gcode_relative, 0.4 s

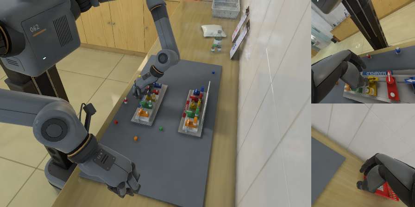R 610 -352 251, 1 1 -100, 100 3 1, 28, tips 17 24 123, 25 68 125, 6 69 124, -13 40 67. L 423 143 76, 2 2 -100, 79 61 2, 29, tips 16 -23 124, 26 -70 125, 6 -69 125, -13 -40 67. Base. Camera 787 -545 755, -29 66 -69, 92 40 0

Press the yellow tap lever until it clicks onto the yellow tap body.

T1 G91 G1 X0.2 Y0.9 Z-0.1 A0.0 B0.0 C0.0 S27.7
T2 G91 G1 X-1.7 Y10.4 Z23.3 A0.0 B0.0 C5.5 S28.2
T2 M100 (thumb) 1.0 0.3 0.2
